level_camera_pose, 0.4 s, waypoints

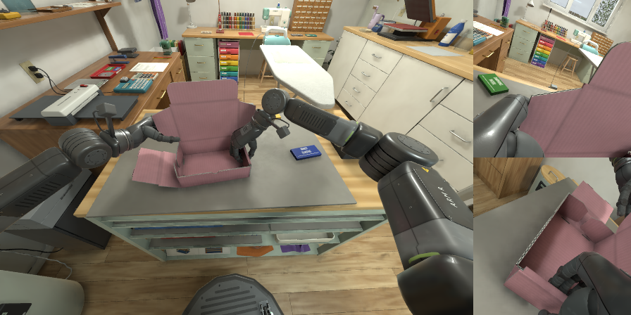R 37 426 384, 9 100 2, -97 9 -22, 15, tips 15 29 124, 21 59 126, 4 59 125, -12 58 122, -28 54 110. L -193 338 408, 82 50 28, 30 3 -95, 36, tips 15 -21 124, 21 -72 126, 4 -73 125, -12 -73 122, -28 -75 109. Base. Head -9 39. Camera 468, 2 74 67, 100 -3 0
R509607346509600502403509478015t500500500i500500500m500500500r500500500l500500500 L452584352582550528530503405036t500500500i500500500m500500500r500500500l500500500 B500500500 E500500

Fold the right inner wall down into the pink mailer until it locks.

R509607346509600502403509478008t500501499i500491500m500493500r500494500l501501499 L452584352582550528530503405037i500499500
